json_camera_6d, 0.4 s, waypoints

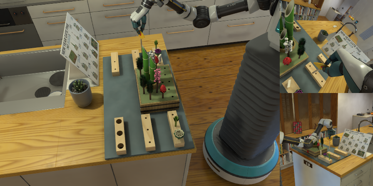R 1 -339 1381, 8 71 70, -89 37 -28, 0, tips 15 40 124, 16 54 125, 6 45 63, -10 43 56, -22 42 51. Base. Camera 1054, -6 -67 -74
{"arm": {"position": [0.001, -0.339, 1.381], "rotation": [0.454, 0.597, -0.661, -0.887, 0.370, -0.275], "gripper": 0.000, "thumb": [0.015, 0.040, 0.124], "index": [0.016, 0.054, 0.125], "middle": [0.006, 0.045, 0.063], "ring": [-0.010, 0.043, 0.056], "little": [-0.022, 0.042, 0.051]}, "base": [0.000, 0.000, 0.000]}

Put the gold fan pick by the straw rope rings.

{"arm": {"position": [0.079, -0.311, 1.326], "rotation": [0.380, 0.621, -0.686, -0.921, 0.324, -0.216], "gripper": 0.000, "thumb": [0.017, 0.053, 0.119], "index": [0.018, 0.041, 0.120], "middle": [0.006, 0.045, 0.063], "ring": [-0.010, 0.043, 0.056], "little": [-0.022, 0.042, 0.051]}, "base": [0.000, 0.000, 0.000]}
